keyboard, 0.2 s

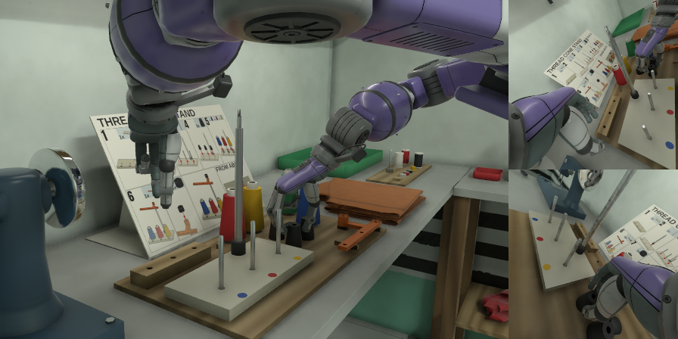R 85 307 881, 0 100 0, -100 0 -9, 31, tips 15 24 125, 24 70 125, 6 70 125, -10 40 66. L -129 178 650, 0 100 0, 27 1 -96, 41, tips 15 -17 125, 24 -74 126, 6 -73 125, -10 -40 66. Base. Camera 360, 0 21 98, 100 -1 0

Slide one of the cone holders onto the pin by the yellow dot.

R> x9 thumb 0 2 0 index 0 -1 0 middle 0 -1 0 L> x6 thumb 0 0 -1 index 0 3 -1 middle 0 3 -1 ring 0 0 -3
